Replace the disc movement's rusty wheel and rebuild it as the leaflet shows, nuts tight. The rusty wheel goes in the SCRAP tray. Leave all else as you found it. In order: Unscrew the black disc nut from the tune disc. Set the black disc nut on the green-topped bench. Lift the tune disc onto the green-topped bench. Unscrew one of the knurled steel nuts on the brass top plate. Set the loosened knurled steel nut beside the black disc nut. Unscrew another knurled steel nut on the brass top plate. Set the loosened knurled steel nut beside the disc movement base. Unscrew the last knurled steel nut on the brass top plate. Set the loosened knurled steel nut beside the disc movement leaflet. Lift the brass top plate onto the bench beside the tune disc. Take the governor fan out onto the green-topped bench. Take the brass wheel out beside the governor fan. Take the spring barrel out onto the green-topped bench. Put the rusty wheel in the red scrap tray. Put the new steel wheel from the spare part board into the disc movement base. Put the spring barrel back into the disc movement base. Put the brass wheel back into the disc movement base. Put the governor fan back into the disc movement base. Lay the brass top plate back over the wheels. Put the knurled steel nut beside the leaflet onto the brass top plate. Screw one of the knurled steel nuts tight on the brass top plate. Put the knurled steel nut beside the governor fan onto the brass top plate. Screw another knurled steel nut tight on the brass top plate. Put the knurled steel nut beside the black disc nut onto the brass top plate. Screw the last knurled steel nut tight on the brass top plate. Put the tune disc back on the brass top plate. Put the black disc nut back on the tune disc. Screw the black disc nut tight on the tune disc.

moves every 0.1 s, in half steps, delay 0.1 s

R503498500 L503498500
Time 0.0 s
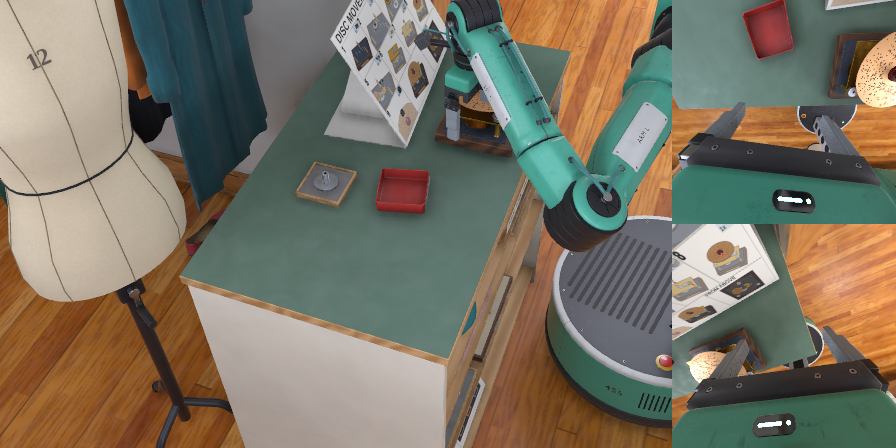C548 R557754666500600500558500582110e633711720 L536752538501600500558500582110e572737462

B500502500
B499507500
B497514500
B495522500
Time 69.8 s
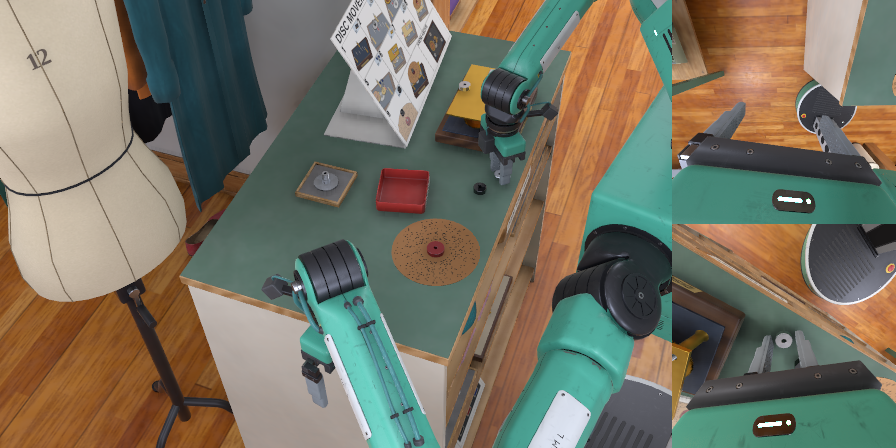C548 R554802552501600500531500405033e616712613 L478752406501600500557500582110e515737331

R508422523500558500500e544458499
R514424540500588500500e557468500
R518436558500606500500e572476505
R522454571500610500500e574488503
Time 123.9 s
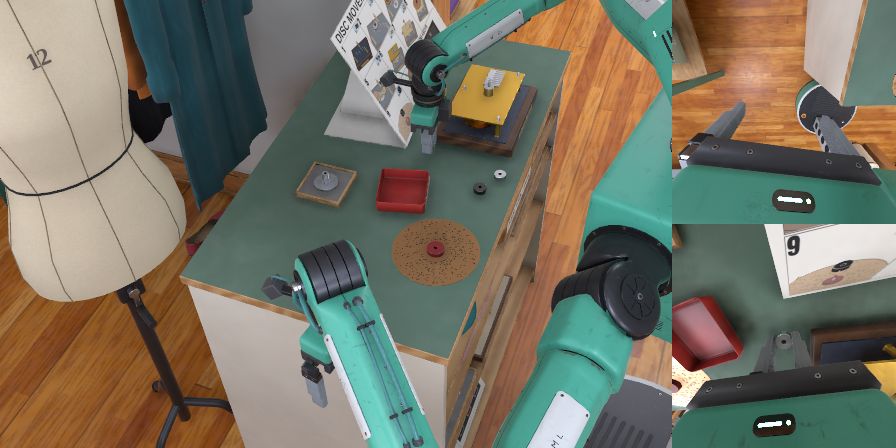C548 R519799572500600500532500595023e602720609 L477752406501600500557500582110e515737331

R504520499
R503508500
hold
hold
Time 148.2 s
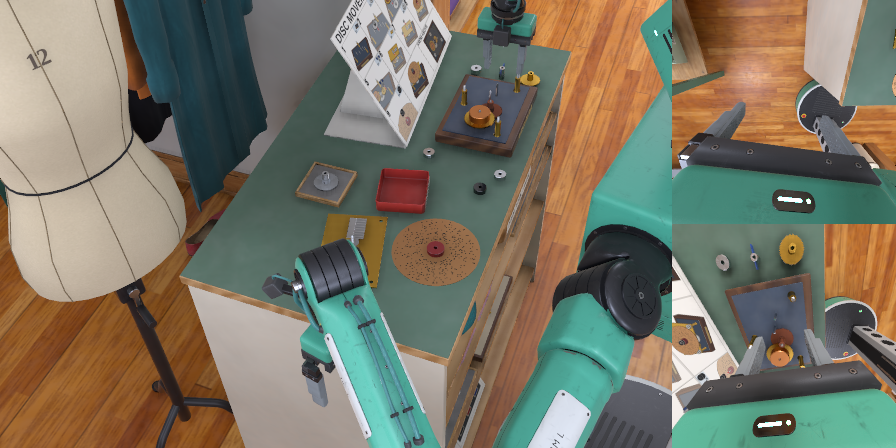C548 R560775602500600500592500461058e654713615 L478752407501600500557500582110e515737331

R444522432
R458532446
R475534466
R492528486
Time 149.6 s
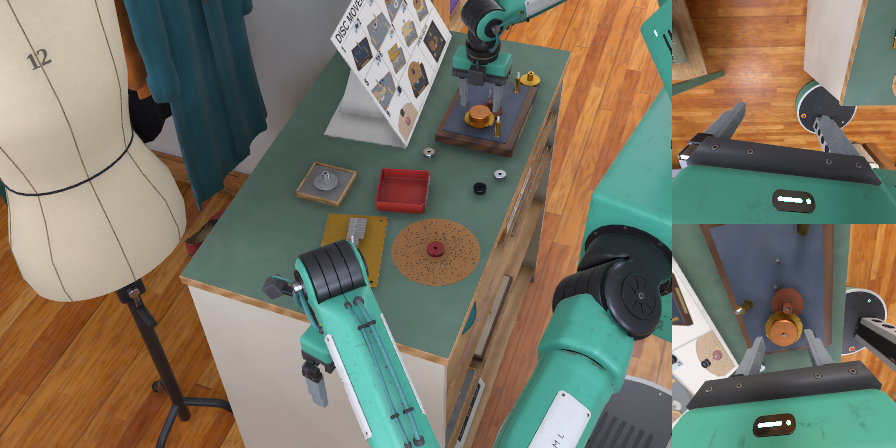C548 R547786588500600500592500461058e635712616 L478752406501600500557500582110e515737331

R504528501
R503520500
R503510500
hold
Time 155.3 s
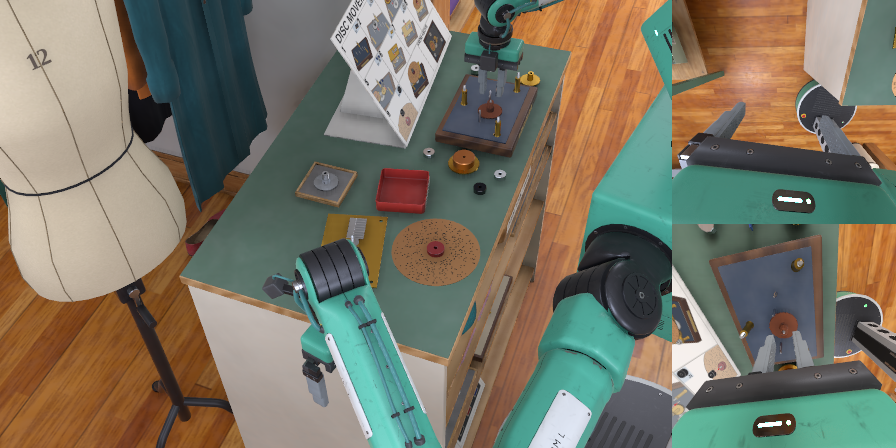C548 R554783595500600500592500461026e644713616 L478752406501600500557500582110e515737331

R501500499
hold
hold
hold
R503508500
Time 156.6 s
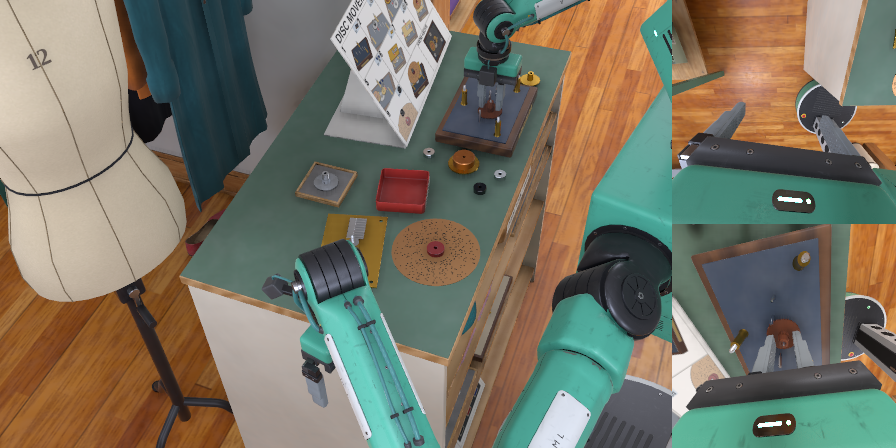C548 R554792595500600500592500461026e643715616 L478752406501600500557500582110e515737331

R503500500500500500474
hold
hold
hold
R501498499
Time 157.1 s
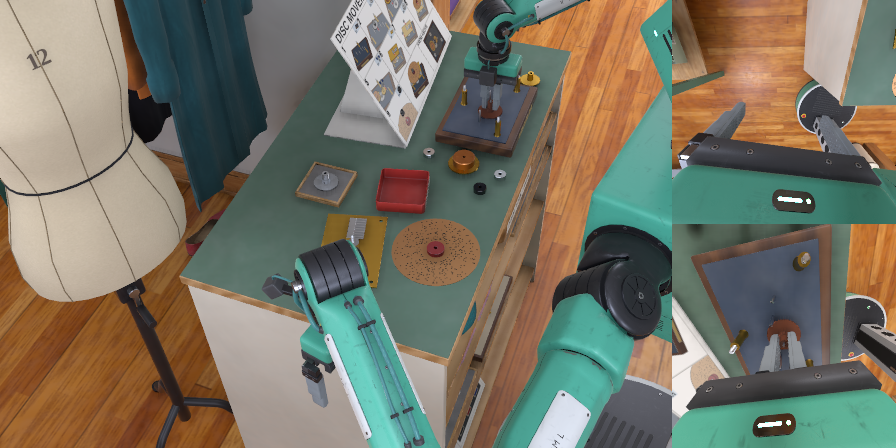C548 R554792595500600500592500461012e643715616 L478752406501600500557500582110e515737331

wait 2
R503484500
R503468500
R503456500
R501448499
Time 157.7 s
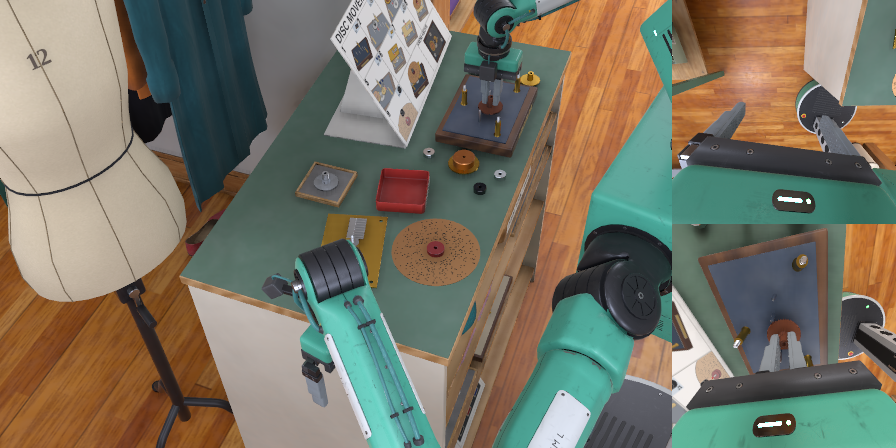C548 R554788595500600500592500461012e643715616 L478752406501600500557500582110e515737331

R499436496
R494428491e494472494
R476430473e472460491
R456440453
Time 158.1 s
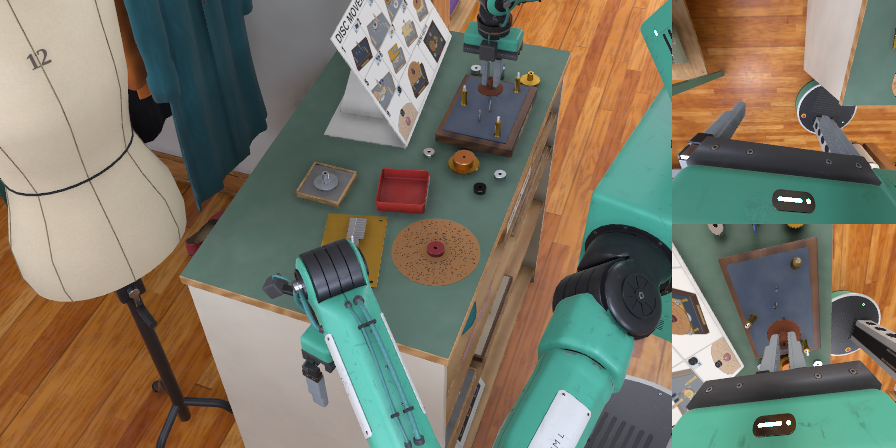C548 R553774594500600500592500461012e644710615 L478752406501600500557500582110e515737331

R440470436
R431500427
R428518425e401486482
R428522425e398488477
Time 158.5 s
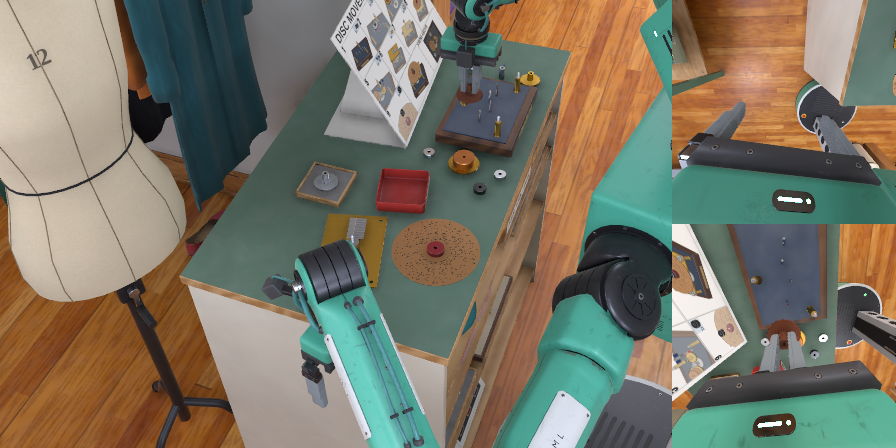C548 R539770579501600500592499461012e628704613 L477752406501600500557500582110e515737331

R431522425e400498473
R430522423e401502468
R428524425e404504463
R430524426
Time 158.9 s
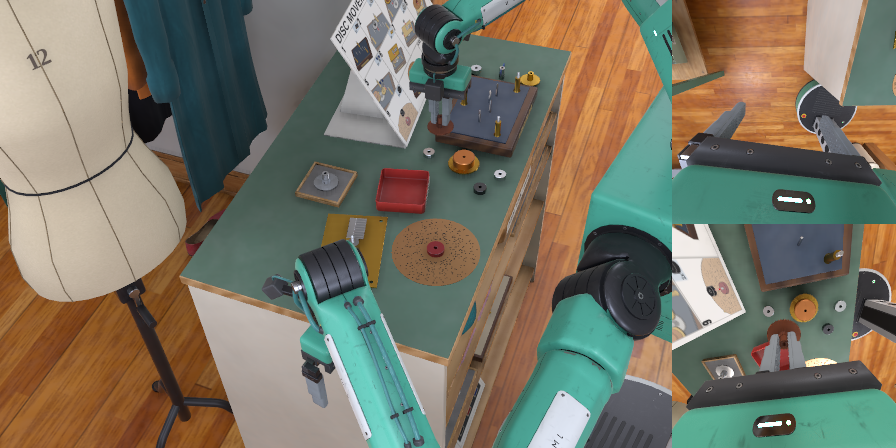C548 R522775562501600500592499461012e606702607 L478752406501600500557500582110e515737331

R431526427
R435528432
R448538445
R462544459
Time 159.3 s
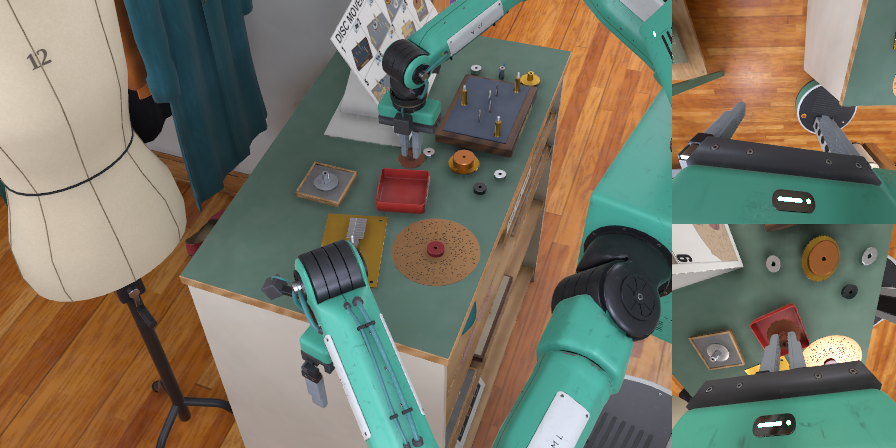C548 R507782547501600500592499461012e586705597 L477752406501600500557500582110e515737331

R482536482
R497524497
R503510500e493502496
hold
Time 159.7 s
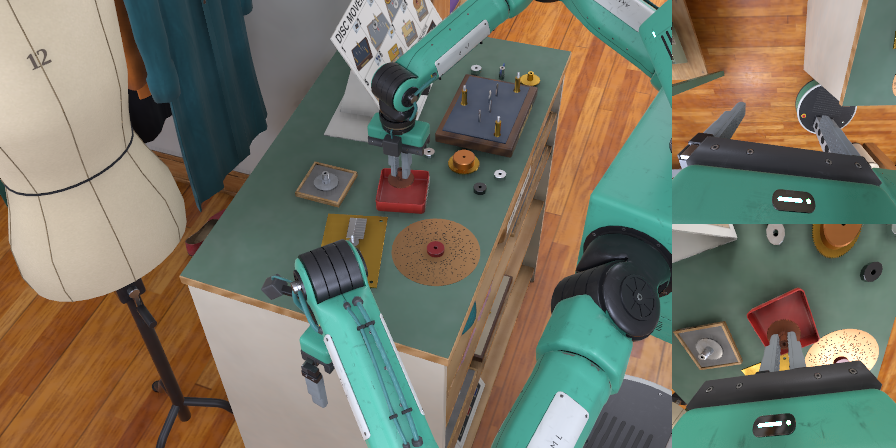C548 R503789543500600500592500461012e579709593 L478752406501600500557500582110e515737331

hold
hold
R504498501
hold
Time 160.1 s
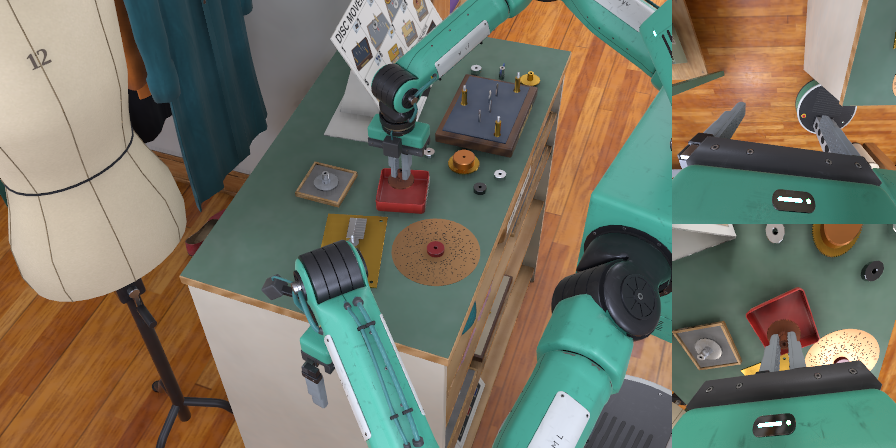C548 R503789543500600500592500461012e578709592 L478752406501600500557500582110e515737331

hold
hold
R504512501
R508526503
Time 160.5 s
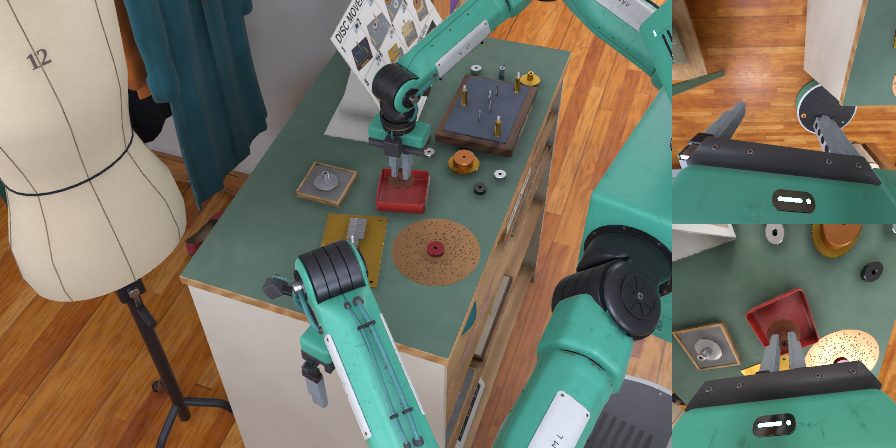C548 R503790543500600500592500461012e579709593 L478752406501600500557500582110e515737331

R508538503
R504540501
R503530500
R503518500
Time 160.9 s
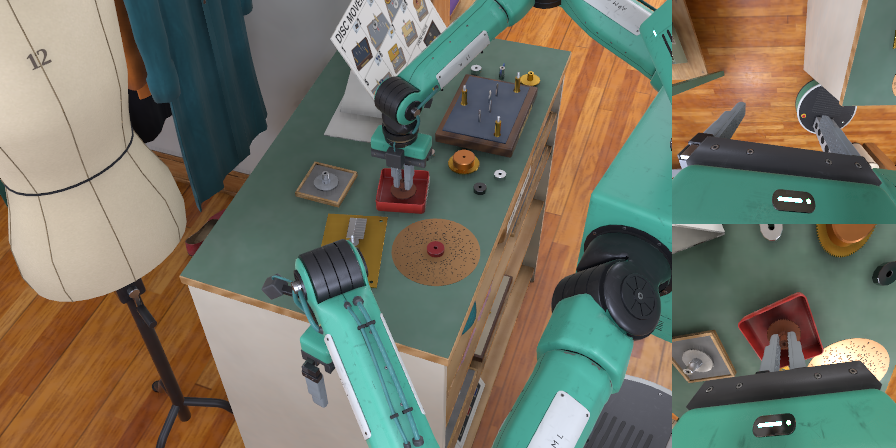C548 R504798543500600500592500461012e578713593 L478752406501600500557500582110e515737331

R503508500
hold
hold
hold
R503502500500500500513
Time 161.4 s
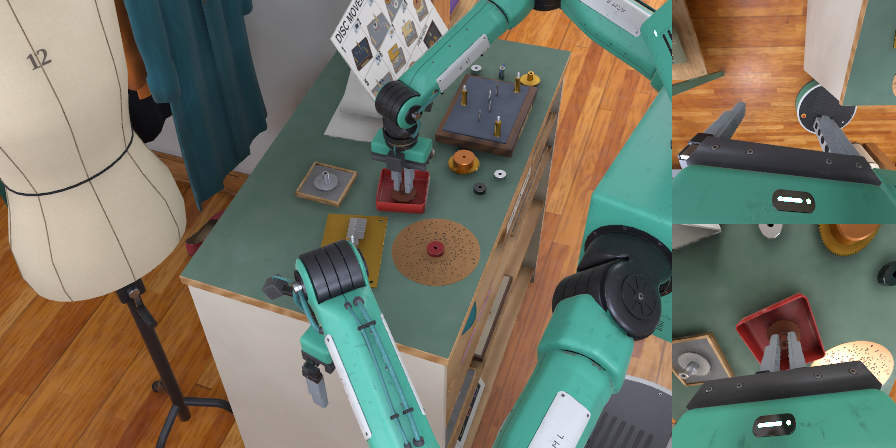C548 R504799543500600500592500461012e577714593 L478752406501600500557500582110e515737331

hold
hold
hold
R503490500
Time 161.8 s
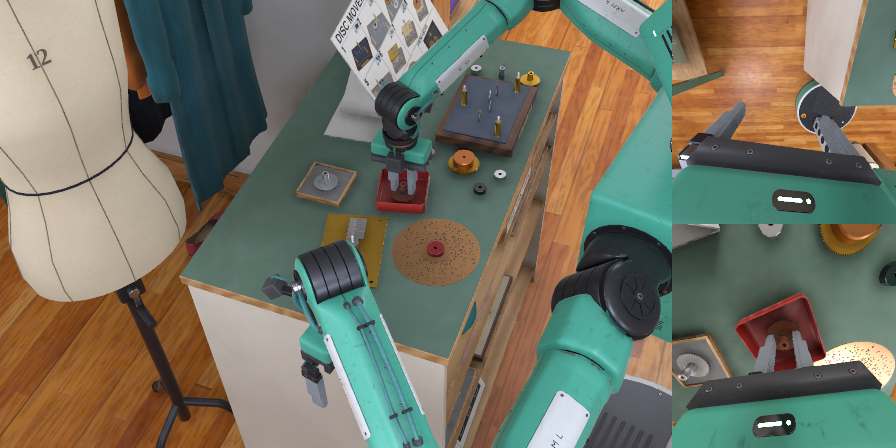C548 R504800543500600500592500461025e577715593 L477752406501600500557500582110e515737331

R503478500
R501458501
R497434503
R483422506
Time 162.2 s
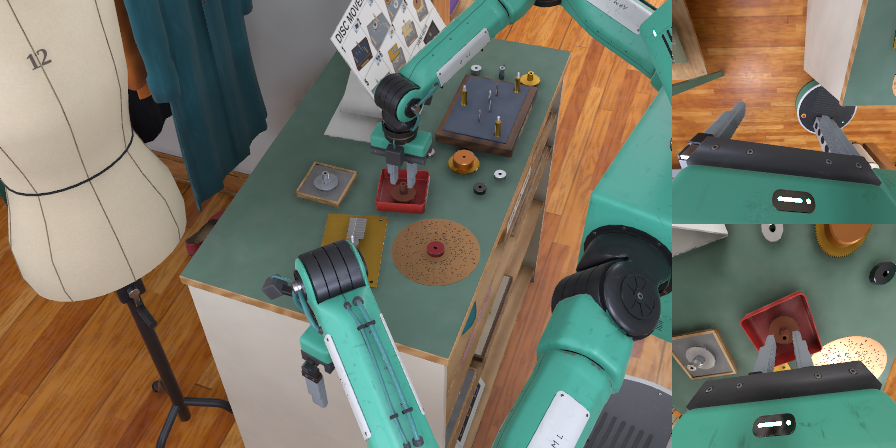C548 R504793543500600500592500461025e578712593 L478752406501600500557500582110e515737331

R462420510e487466479
R439434515
R419454521
R409478525
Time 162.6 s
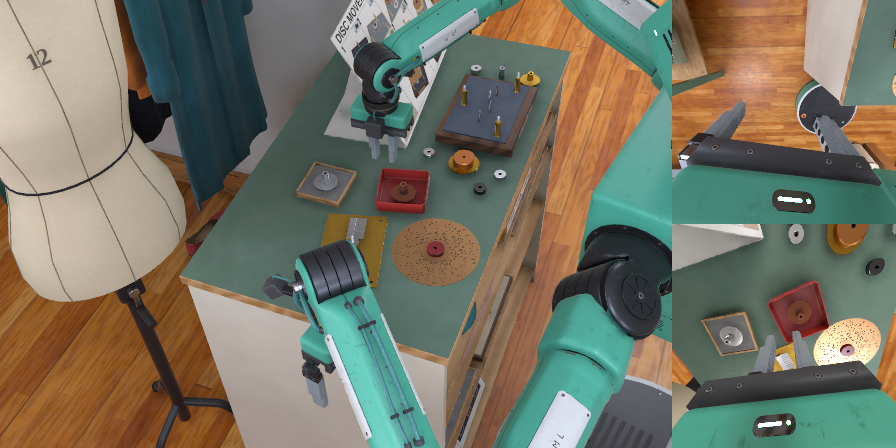C548 R493778546500600500592500461025e576706589 L478752406501600500557500582110e515737331

R407492525
R407504525
R415522522
R433538518
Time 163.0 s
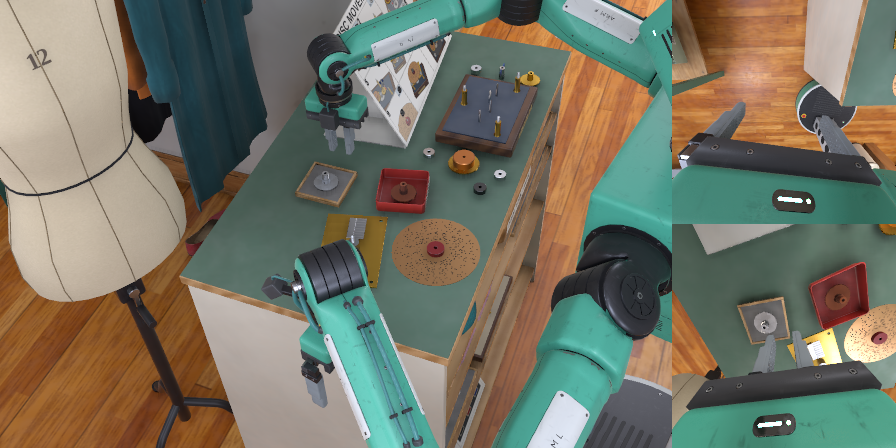C548 R472777551501600499592499461025e563711578 L477752406501600500557500582110e515737331

R459554512
R482552507
R497538503
R504518501
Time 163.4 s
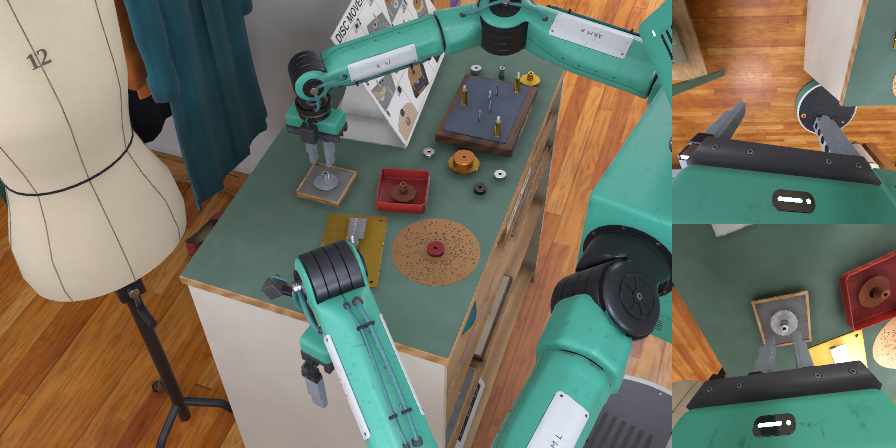C548 R464788553501600500592499461025e555720569 L477752406501600500557500582110e515737331

R504506501
hold
hold
hold
R503498500
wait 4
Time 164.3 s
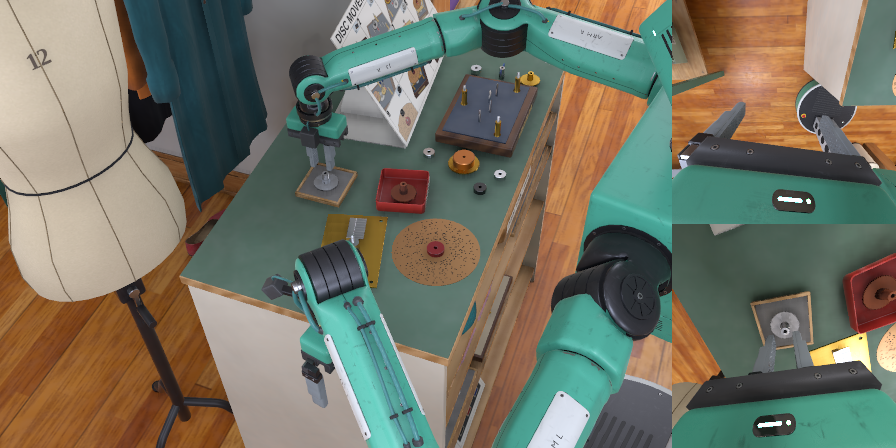C548 R464789553500600500592500461025e555722569 L478752406501600500557500582110e515737331

R506498500
hold
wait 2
R504506501
R507518501
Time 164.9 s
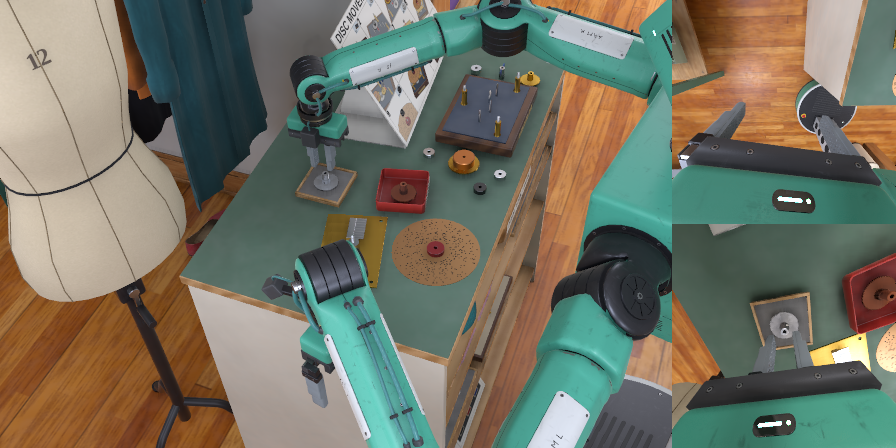C548 R464789553500600500592500461025e556722569 L478752406501600500557500582110e515737331

R508528500
R507530499
R506526500
R503520500
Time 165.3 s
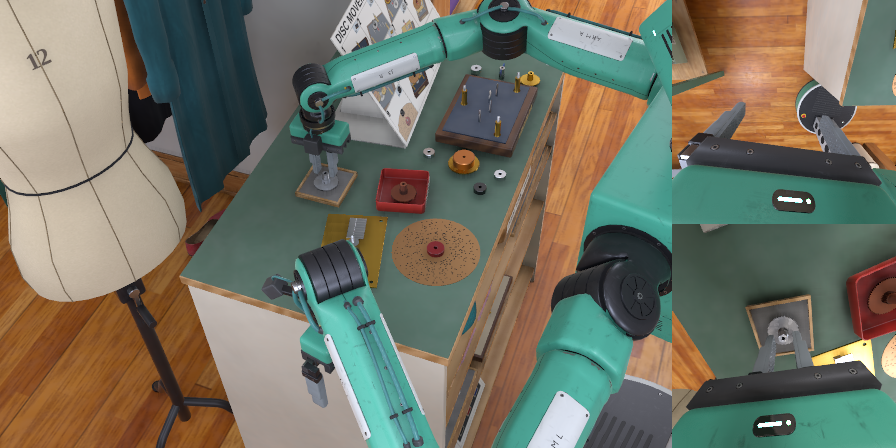C548 R465795553500600500592500461025e556724570 L478752406501600500557500582110e515737331

R503510500
hold
hold
R504498501500500500475
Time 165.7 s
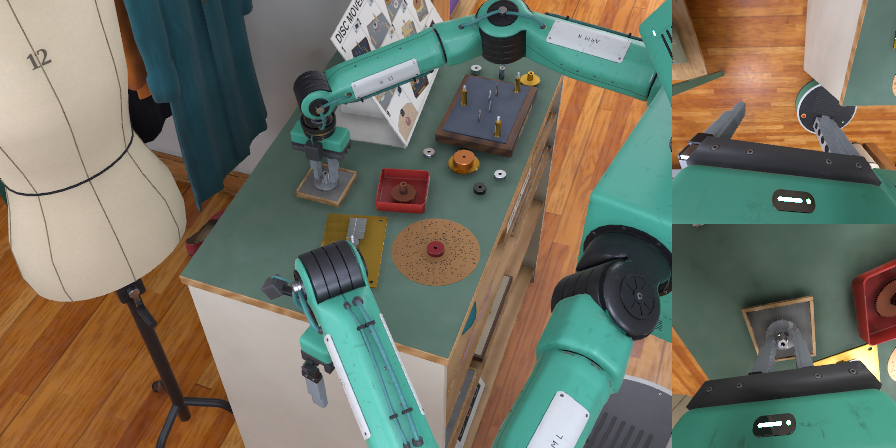C548 R465798553500600500592500461025e555726570 L478752406501600500557500582110e515737331

hold
R503498500
hold
hold
hold
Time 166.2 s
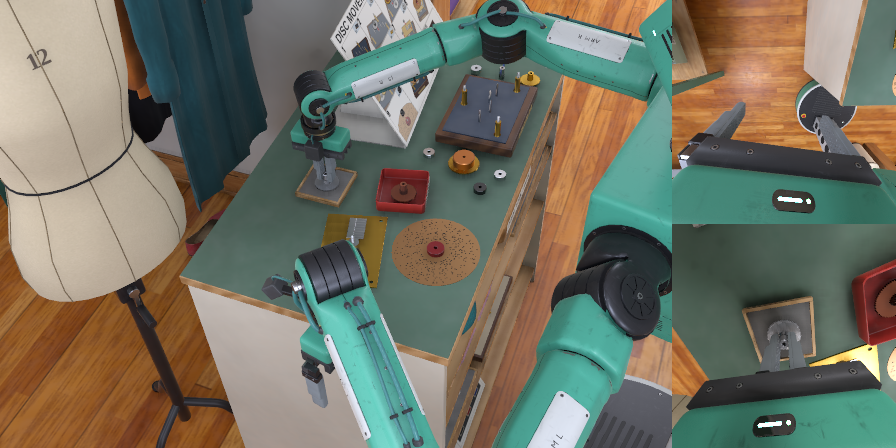C548 R465798553500600500592500461012e555726570 L478752406501600500557500582110e515737331

R503482500
R503464500
R503438500
R506416500e503456494
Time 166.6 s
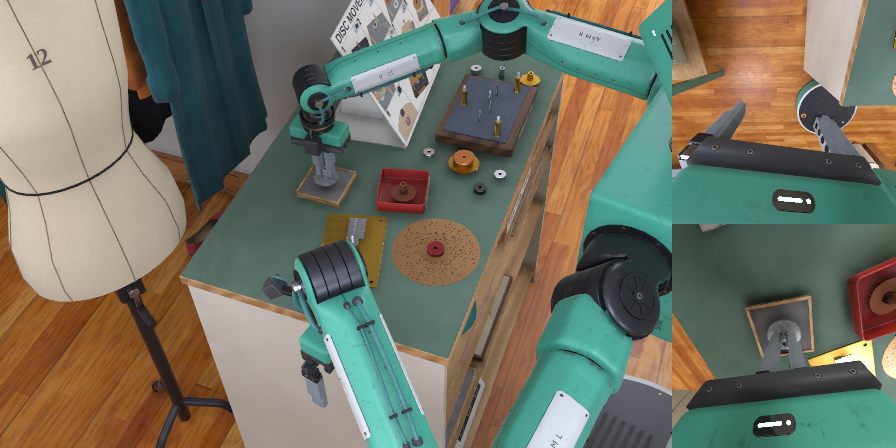C548 R465793553500600500592500461012e556724570 L477752406501600500557500582110e515737331

R507402501e504448493
R513400504
R532408516
R558424527
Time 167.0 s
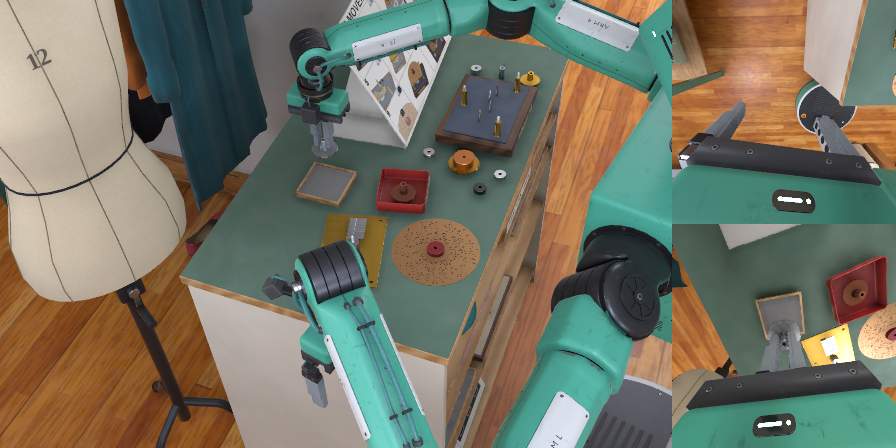C548 R466772554500600500592500461012e558713571 L477752406501600500557500582110e515737331

R580454539
R597480544
R603498547
R604506549e587490571
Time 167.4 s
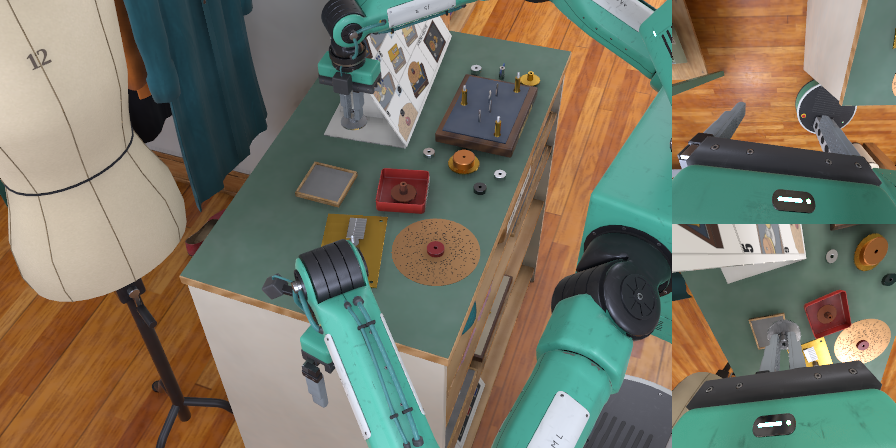C548 R484764562500600500592501461012e572704585 L478752406501600500557500582110e515737331

R604510546e587490563
R606510547e592496559
R607508549e593502554
R606510550e596506549
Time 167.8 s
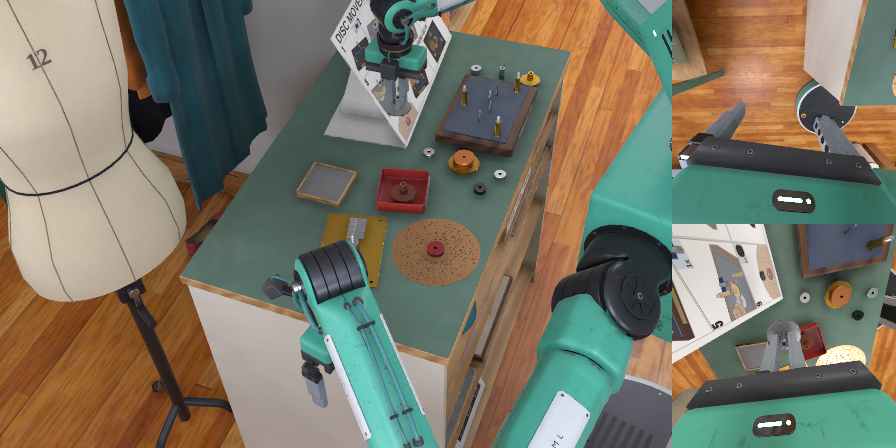C548 R506766573500600500592500461012e593702600 L478752406501600500557500582110e515737331

R604510549e599508543
R606510547e602512537
R604508549e602514532
R604510549e604516526
